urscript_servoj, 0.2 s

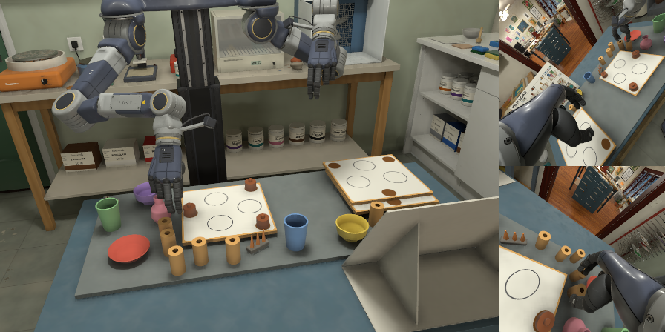R joints 29 59 -82 89 24 -81 67, 562 -104 124, 0 0 -100, 98 -17 0, 49, tips 15 15 124, 24 79 126, 7 79 125, -10 40 66, -21 39 59. L joints -90 -64 126 125 84 -97 1, 357 306 302, 0 1 -100, -93 38 0, 49, tips 15 -15 124, 23 -79 125, 7 -79 125, -10 -40 66, -22 -39 59. Torso joints 644. Base. Camera 1370 -53 649, -86 14 -48, 18 98 -3
servoj([0.5043, 1.0318, -1.4330, 1.5606, 0.4272, -1.4207, 1.1718]) # right
rq_move(125) # right
set_thumb([0.015, 0.015, 0.124]) # right
set_index([0.024, 0.079, 0.126]) # right
set_middle([0.007, 0.079, 0.125]) # right
set_ring([-0.010, 0.040, 0.066]) # right
set_little([-0.021, 0.039, 0.059]) # right
servoj([-1.5783, -1.1096, 2.2068, 2.1730, 1.4583, -1.6881, 0.0216]) # left
rq_move(126) # left
set_thumb([0.015, -0.015, 0.124]) # left
set_index([0.023, -0.079, 0.125]) # left
set_middle([0.007, -0.079, 0.125]) # left
set_ring([-0.010, -0.040, 0.066]) # left
set_little([-0.022, -0.039, 0.059]) # left
set_torso([0.644])
set_base([0.000, 0.000, 0.0000])

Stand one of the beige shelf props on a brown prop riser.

servoj([0.4897, 1.0347, -1.4313, 1.5545, 0.4256, -1.4271, 1.1775]) # right
servoj([-1.5691, -1.1022, 2.2058, 2.1634, 1.4597, -1.6874, 0.0035]) # left
rq_move(125) # left
set_little([-0.021, -0.039, 0.059]) # left
set_base([0.001, 0.035, -0.0014])
